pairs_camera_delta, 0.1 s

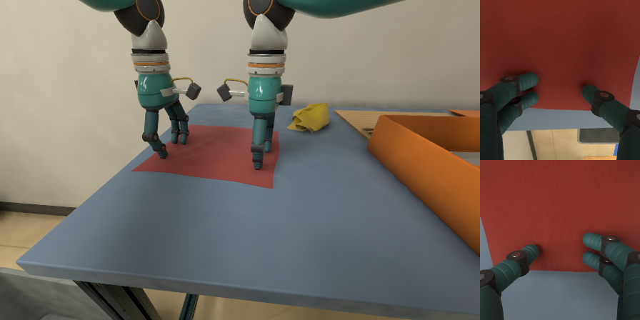R 42 -14 366, 1 84 54, 22 -53 82, 48, tips 0 -32 146, 12 32 147, -12 32 147. L -155 -36 400, 0 84 55, -21 53 -82, 48, tips 0 33 145, 12 -32 147, -12 -32 147. Base. Head 0 32. Camera 199, 0 -85 -53

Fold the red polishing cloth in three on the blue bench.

R: position x=+0 y=+3 z=+2 rotation rx=-0.2 ry=+0.0 rz=+0.0 grip=-19 thumb thumb_x=+0 thumb_y=+8 thumb_z=+0 index index_x=+0 index_y=-8 index_z=+0 middle middle_x=+0 middle_y=-8 middle_z=+0 | L: position x=+0 y=+3 z=+1 rotation rx=-0.2 ry=+0.0 rz=+0.1 grip=-11 thumb thumb_x=+0 thumb_y=-1 thumb_z=+0 index index_x=+0 index_y=+2 index_z=+0 middle middle_x=+0 middle_y=+2 middle_z=+0 | head pan=+0.1 tilt=+0.0
